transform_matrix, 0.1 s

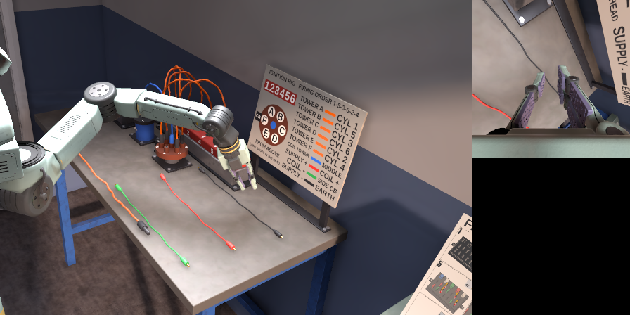R 845 -80 105, 44 -5 -90, 79 -45 41, 23. Base. Camera 126 -1114 909, 47 73 -50, 86 -51 7
matrix: 0.424 0.794 0.436 0.845 0.892 -0.449 -0.051 -0.080 0.155 0.411 -0.898 0.105; gripper: 0.023
base: 0.000 0.000 0.000

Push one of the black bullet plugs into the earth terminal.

matrix: 0.283 0.910 0.304 0.856 0.956 -0.291 -0.020 -0.130 0.070 0.296 -0.952 0.102
